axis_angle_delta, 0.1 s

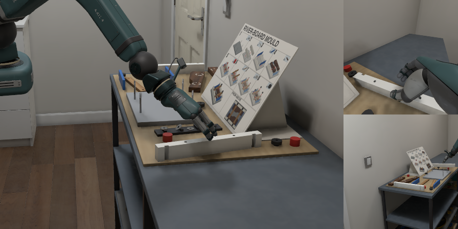R 554 -526 946, 62 1 -79, 2 -100 0, 36, tips 15 21 125, 21 72 125, 4 72 125. Base. Camera 73 -1604 1405, 31 89 -34, 94 -33 2

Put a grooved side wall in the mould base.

position: 0.4 0.0 -0.5; gripper: 3.6; thumb: 0.0 0.0 0.0; index: 0.0 0.0 0.0; middle: 0.0 0.1 0.0
